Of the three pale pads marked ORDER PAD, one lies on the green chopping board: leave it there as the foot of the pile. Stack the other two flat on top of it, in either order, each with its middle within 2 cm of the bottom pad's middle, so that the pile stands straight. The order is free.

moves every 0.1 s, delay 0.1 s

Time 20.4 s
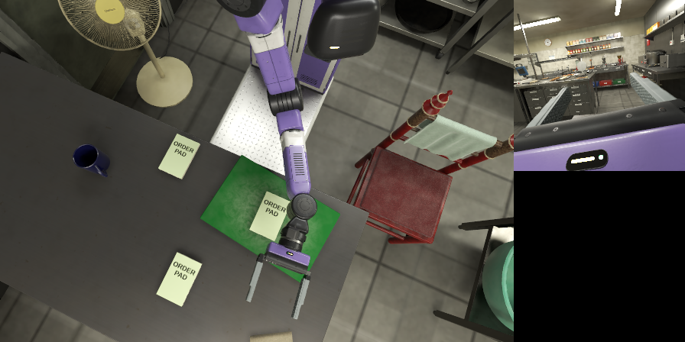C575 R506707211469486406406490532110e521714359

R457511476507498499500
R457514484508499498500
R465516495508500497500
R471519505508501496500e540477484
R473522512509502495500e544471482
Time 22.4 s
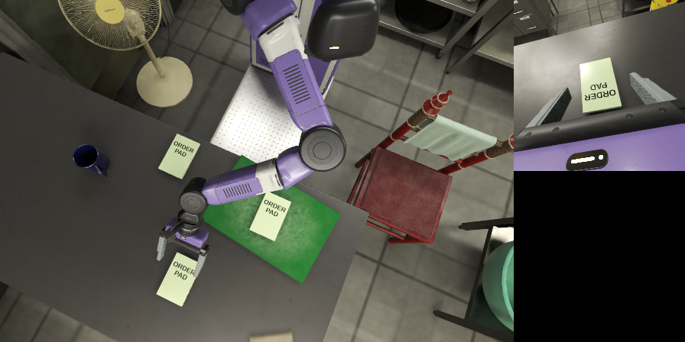C575 R442745239472568432408500539110e536667310

R500498500
hold
R500498500
R500497500
hold
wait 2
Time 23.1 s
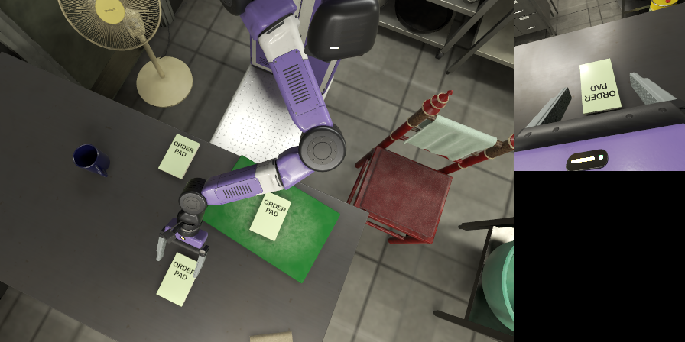C575 R442744238472568432408500539110e536666310

R500503497
R501509492e496507502
R499517486500501500500
R496523483
R493526482
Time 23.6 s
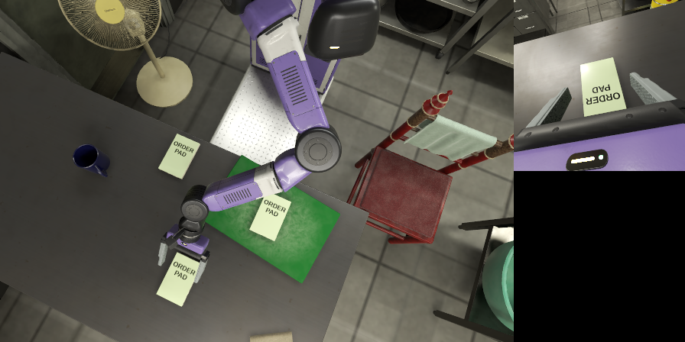C575 R442751232471568432408500540110e532670310

R492525482
R493520487
R496513492
R498506496
hold
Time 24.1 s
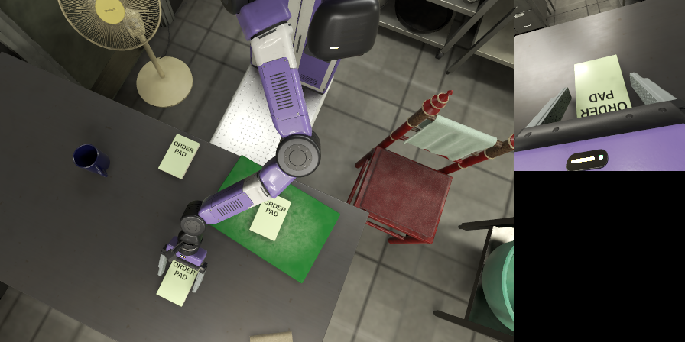C575 R439761226471568432408500539110e524674309

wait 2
R500498501
R500498501500500500460
R500498501500500500460
R500499501500500500460
R500499501500500500460
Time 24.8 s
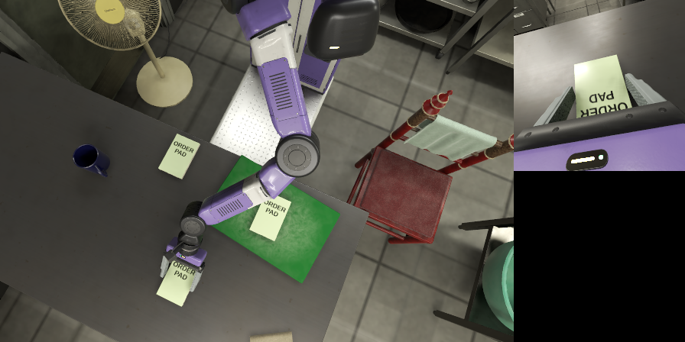C575 R439761226471568432408500539089e524674309

R500498501500500500490
R500492501500500500490
R501483503500500500490
R505474509
R510469516
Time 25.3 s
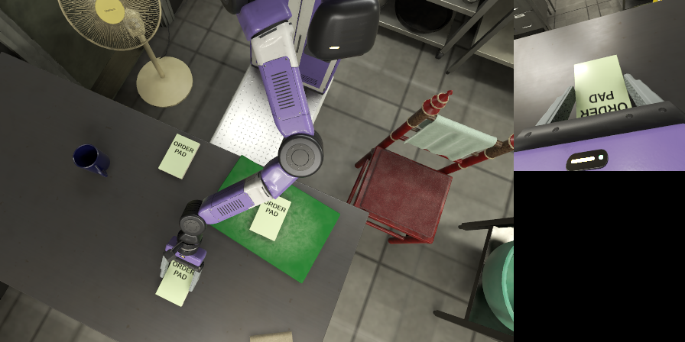C575 R440755227471568432408500539089e528671308

R517468527
R524472536
R528478542
R529483544e541497526
R530487546
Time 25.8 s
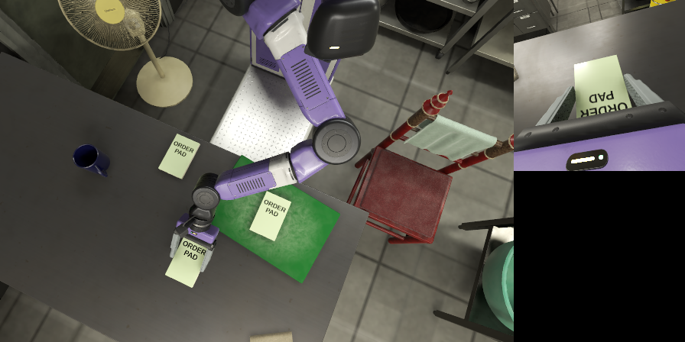C575 R454741249471568432408500539089e548665317

R531491547
R531494547
R531497547500501500500
R531499547e532499541
R530501546e530501545
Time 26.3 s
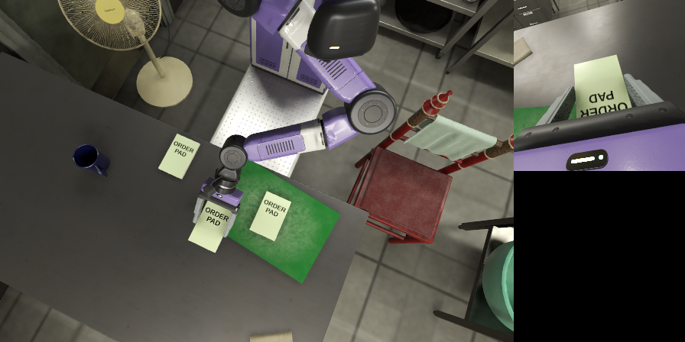C575 R469739272470567432408500540089e567663337

R527503542e525499541
R523505536e520497536
R517505527
R512503519
R506501511
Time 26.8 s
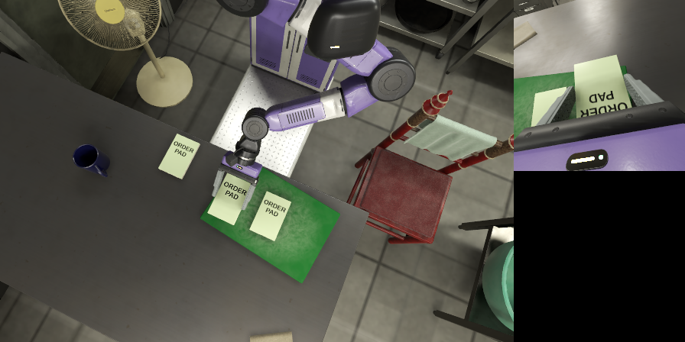C575 R480742290470567433408500540089e577662355

hold
hold
hold
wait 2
R499500501
hold
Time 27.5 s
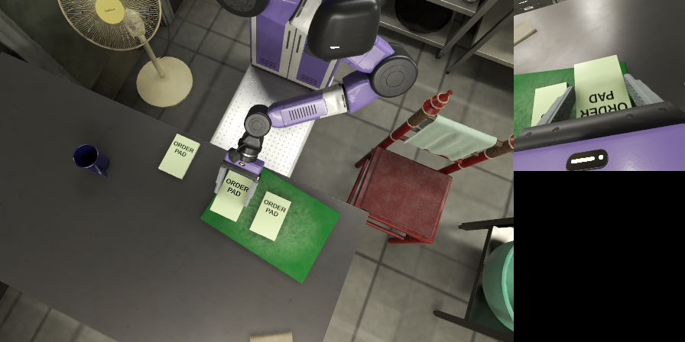C575 R481742290470568433408500540089e577662356

hold
hold
R506499497
R513499494
R521500490
R528500487499500499500
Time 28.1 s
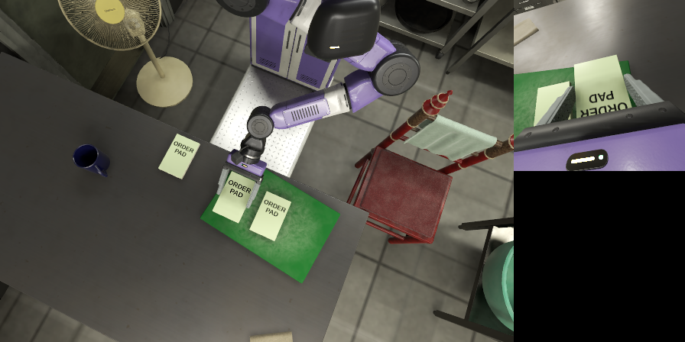C575 R485742289470568433408500540089e579658357

R535502484e511481512
R538503483e510482514
R538506482e508485512
R536510484e505490509
R527516488e501502507
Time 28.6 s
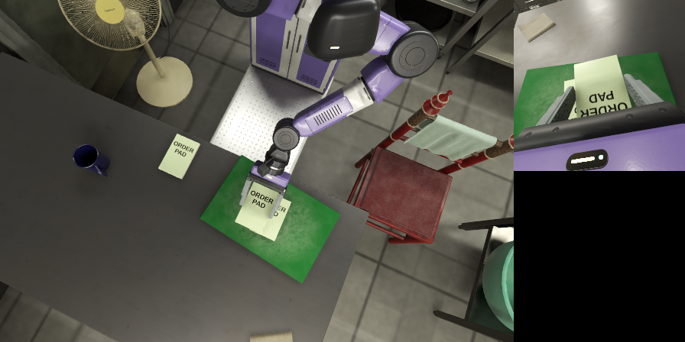C575 R504745280471567432408501540089e583650363

R517519493e498511506
R508517497e497514504
R502512499e497511502
R500506500e498506500
R499501501e499502500
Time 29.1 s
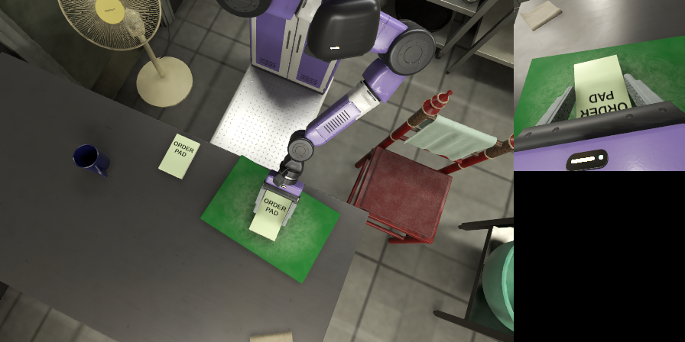C575 R511754277471567432408501540089e583654365

Re500502501
hold
R499500501500500500521
hold
hold
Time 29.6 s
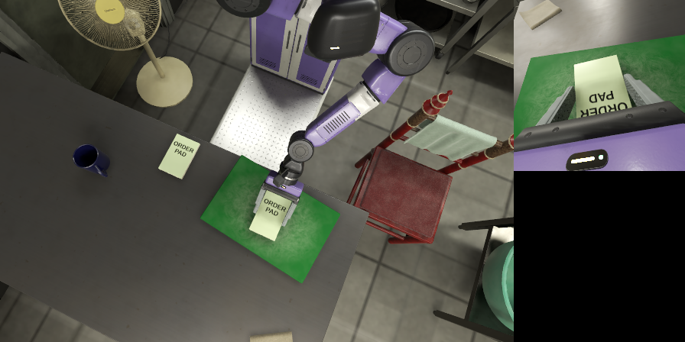C575 R511754277470567432408500540097e583655365

hold
R499497501
R498491501
R496484501
R489477504
